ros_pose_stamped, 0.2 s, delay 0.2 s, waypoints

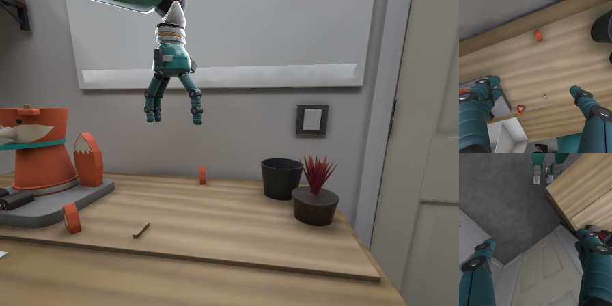R 418 -135 408, 0 0 -100, 0 100 0, 126, tips 0 -75 146, 12 74 147, -12 74 147. L 425 506 199, -1 0 -100, 28 -96 -1, 112, tips 0 65 145, 12 -64 146, -12 -64 147. Base. Head 46 13. Camera 173 67 227, 68 70 -22, 72 -70 0
right_pose: {position: {x: 0.4176, y: -0.1348, z: 0.4082}, orientation: {x: 0.001, y: 1.000, z: 0.000, w: 0.002}}
right_gripper: {position: 0.1261}
right_thumb: {thumb_x: 0.0000, thumb_y: -0.0749, thumb_z: 0.1456}
right_index: {index_x: 0.0115, index_y: 0.0736, index_z: 0.1467}
right_middle: {middle_x: -0.0115, middle_y: 0.0736, middle_z: 0.1467}
left_pose: {position: {x: 0.4251, y: 0.5062, z: 0.1986}, orientation: {x: -0.990, y: -0.141, z: 0.007, w: 0.003}}
left_gripper: {position: 0.1123}
left_thumb: {thumb_x: 0.0000, thumb_y: 0.0653, thumb_z: 0.1453}
left_index: {index_x: 0.0115, index_y: -0.0641, index_z: 0.1464}
left_middle: {middle_x: -0.0115, middle_y: -0.0639, middle_z: 0.1470}
base: {forward: 0.0000, left: 0.0000, turn_left: 0.000}
head: {pan: 0.800, tilt: 0.226}

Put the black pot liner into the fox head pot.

right_pose: {position: {x: 0.4179, y: -0.1351, z: 0.4077}, orientation: {x: 0.000, y: 1.000, z: 0.000, w: 0.000}}
left_pose: {position: {x: 0.4653, y: 0.4700, z: 0.1816}, orientation: {x: -0.990, y: -0.141, z: 0.005, w: 0.002}}
left_gripper: {position: 0.1127}
left_thumb: {thumb_x: 0.0000, thumb_y: 0.0655, thumb_z: 0.1459}
left_index: {index_x: 0.0115, index_y: -0.0635, index_z: 0.1469}
left_middle: {middle_x: -0.0115, middle_y: -0.0643, middle_z: 0.1469}
head: {pan: 0.798, tilt: 0.226}
